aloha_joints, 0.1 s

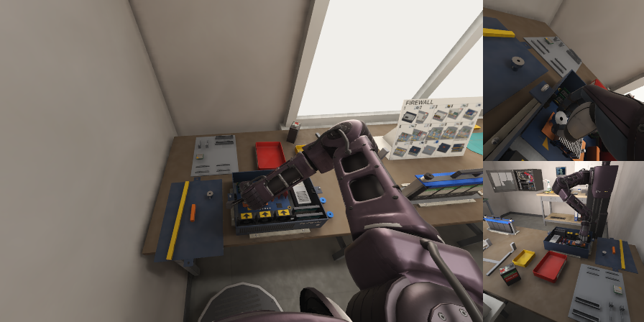R joints 86 31 -133 114 23 -63 120, 456 -102 59, -1 -1 -100, 100 -6 -1, 18, tips 13 24 105, 20 55 105, 4 54 105, -8 34 50, -18 33 45. Torso joints 759. Base. Head -12 48. Camera 128 -20 658, 65 -14 -74, -21 -98 0
[1.505, 0.540, -2.328, 1.982, 0.399, -1.107, 2.086, 0.22, 0.013, 0.024, 0.105, 0.020, 0.055, 0.105, 0.004, 0.054, 0.105, -0.008, 0.034, 0.050, -0.018, 0.033, 0.045, 0.759, 0.000, 0.000, 0.000, -0.211, 0.837]

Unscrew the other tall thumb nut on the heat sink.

[1.468, 0.700, -2.259, 1.959, 0.294, -0.771, 1.643, 0.04, 0.014, 0.039, 0.100, 0.019, 0.047, 0.103, 0.004, 0.047, 0.103, -0.008, 0.034, 0.049, -0.018, 0.034, 0.043, 0.757, 0.000, 0.000, 0.000, -0.210, 0.837]
